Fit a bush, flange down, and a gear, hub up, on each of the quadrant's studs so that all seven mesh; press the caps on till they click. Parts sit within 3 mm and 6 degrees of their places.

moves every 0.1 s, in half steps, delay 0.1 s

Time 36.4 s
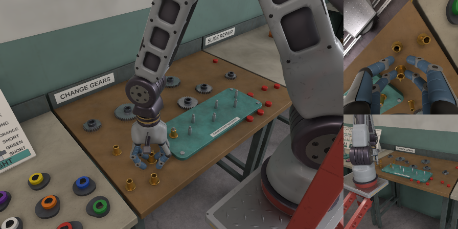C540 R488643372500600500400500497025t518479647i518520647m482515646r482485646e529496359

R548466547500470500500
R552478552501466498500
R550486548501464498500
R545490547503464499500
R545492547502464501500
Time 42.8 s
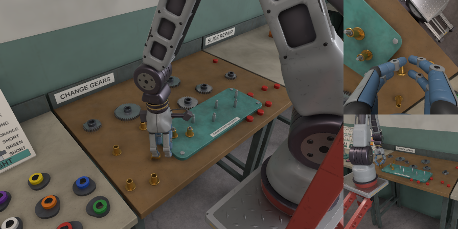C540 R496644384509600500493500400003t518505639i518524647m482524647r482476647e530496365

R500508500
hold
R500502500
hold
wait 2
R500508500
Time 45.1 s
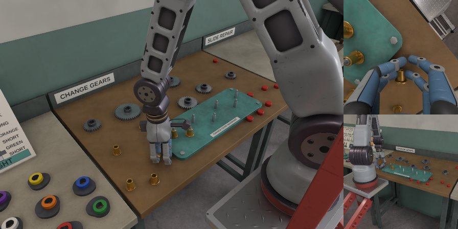C540 R496652384509600500493500400003t518505639i518524647m482515645r482485645e522502369

hold
R500496500
R500490500
R498488499499500494500
R496486499500500490500
R492488502498500484500
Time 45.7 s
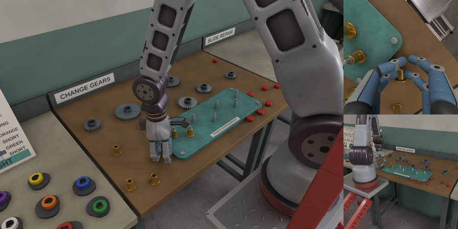C540 R495650384511599499494500400003t518505639i518524647m482512644r482488644e523501368

R492488502498500482500
R490492500498500477500m500498499r500502499
R490490500500500476500
R487490501498500474500
R487490501497500472500
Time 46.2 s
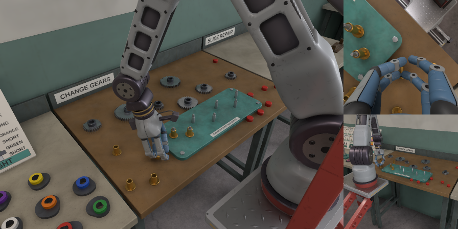C540 R493647384529596499493500400003t518505639i518524647m482508643r482492643e519504367

R484492502497500469500
R484494502498500467500
R484494502498500467500
R484496502498500467500
R484496502496500466500
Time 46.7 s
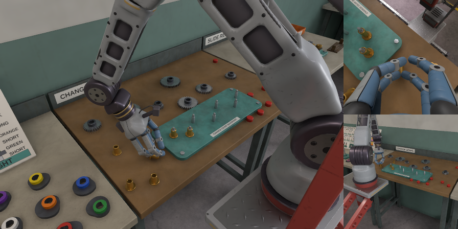C540 R490645384554584497493500400003t518505639i518524647m482508642r482492642e508512368

R484498502496500466500m500499500
R484498502498500467500r500501500
R483500503498500467500
R484502502498500467500
R484504502499500470500
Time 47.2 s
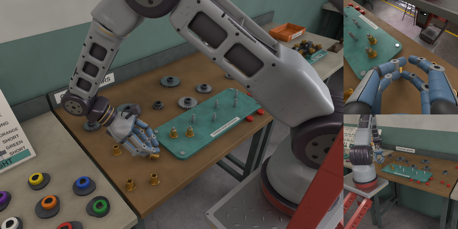C540 R487643385576564495493500400003t518505639i518524647m482507643r482492643e496526370

R487504501497500472500
R487504501498500474500
R490504500498500477500
R490504500499500480500
R492506502498500482500
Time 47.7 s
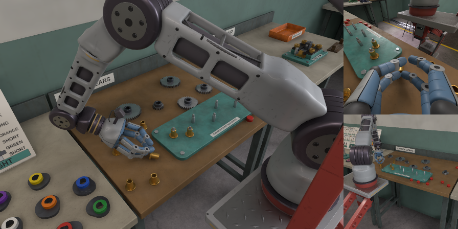C540 R484644385589545494493500400003t518505639i518524647m482508643r482492643e487541371

R494506501498500484500
R497506501
R499508502
hold
R500506500
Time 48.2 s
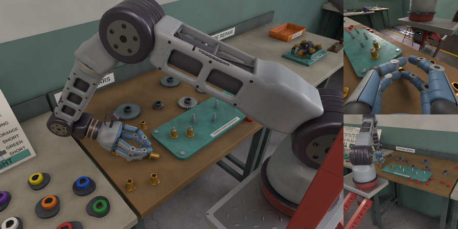C540 R483645385592537494493500400003t518505639i518524647m482508643r482492643e483549371

hold
R500502500
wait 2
Rm500507503r500493503
hold
Rm500507502r500493502
